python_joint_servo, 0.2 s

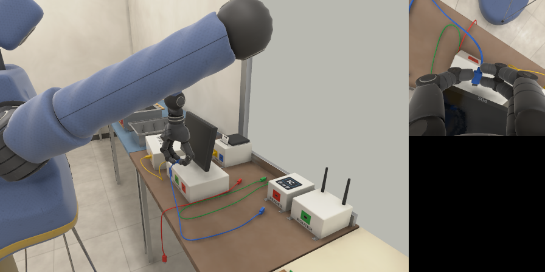R joints 120 28 -112 131 -67 14 79, 560 -60 163, 3 2 -100, -38 93 1, 10, tips 0 -17 158, 15 15 160, -15 17 159. Torso joints 637. Base. Camera 159 -929 658, 48 80 -37, 86 -52 0
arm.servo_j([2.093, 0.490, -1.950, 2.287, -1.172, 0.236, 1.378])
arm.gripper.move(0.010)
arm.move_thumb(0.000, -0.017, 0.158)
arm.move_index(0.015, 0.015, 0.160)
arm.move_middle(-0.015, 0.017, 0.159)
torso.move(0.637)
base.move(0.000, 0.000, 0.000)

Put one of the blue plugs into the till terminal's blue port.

arm.servo_j([2.077, 0.383, -1.900, 2.267, -1.156, 0.245, 1.581])
arm.gripper.move(0.000)
arm.move_thumb(0.000, -0.009, 0.154)
arm.move_index(0.015, 0.008, 0.156)
arm.move_middle(-0.015, 0.010, 0.157)
